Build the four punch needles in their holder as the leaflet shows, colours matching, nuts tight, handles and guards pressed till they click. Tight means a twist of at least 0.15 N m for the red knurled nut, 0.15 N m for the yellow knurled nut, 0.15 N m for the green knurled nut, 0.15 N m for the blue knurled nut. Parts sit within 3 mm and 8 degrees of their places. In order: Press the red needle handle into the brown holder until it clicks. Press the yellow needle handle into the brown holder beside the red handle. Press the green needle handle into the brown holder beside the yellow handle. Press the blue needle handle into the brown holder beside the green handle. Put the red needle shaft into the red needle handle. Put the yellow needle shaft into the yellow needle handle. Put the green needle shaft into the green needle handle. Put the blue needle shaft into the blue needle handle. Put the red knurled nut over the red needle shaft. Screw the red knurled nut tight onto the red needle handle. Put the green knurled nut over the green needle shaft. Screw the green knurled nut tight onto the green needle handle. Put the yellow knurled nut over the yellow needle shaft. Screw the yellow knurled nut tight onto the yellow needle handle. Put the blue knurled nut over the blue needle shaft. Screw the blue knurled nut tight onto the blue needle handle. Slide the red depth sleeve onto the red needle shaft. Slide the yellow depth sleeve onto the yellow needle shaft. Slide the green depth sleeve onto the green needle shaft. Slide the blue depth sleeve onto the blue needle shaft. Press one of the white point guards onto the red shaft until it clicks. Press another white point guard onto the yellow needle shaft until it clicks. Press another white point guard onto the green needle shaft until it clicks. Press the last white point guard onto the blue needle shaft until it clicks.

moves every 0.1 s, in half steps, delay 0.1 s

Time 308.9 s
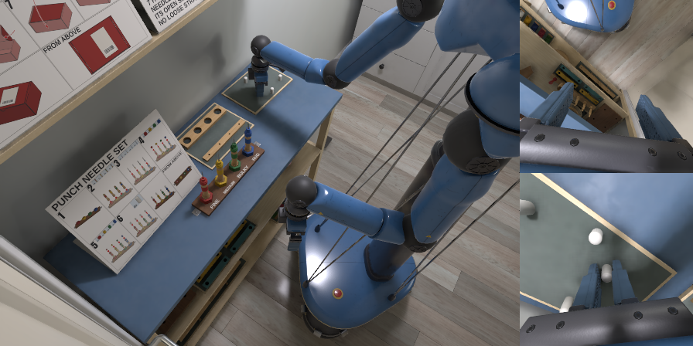C556 R509782535500600500511500401014e570710484 L530755367500600500498500400094e605718350

hold
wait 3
R500494500 L500494500
R500482500e500484500 L500482500e500482500
R502466498e500466500 L500466500e500464500
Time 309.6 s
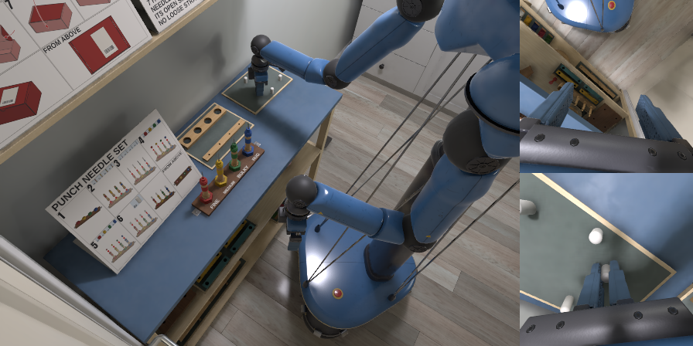C556 R509781535500600500511500401014e570710484 L530754367500600500498500400094e605718350

R502456498e500458500 L500456500e500456500
R502456500e500458500 L502456498e500458500
R500462500e498458502 L502464500e502460500
R500478500e498472502 L500478500e502472500
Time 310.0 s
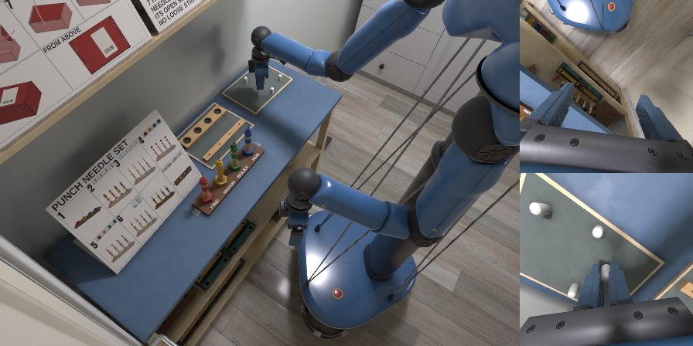C556 R509772535500600500511500401014e570701484 L530744367500600500498500400094e604710350

hold
L500500500
hold
hold
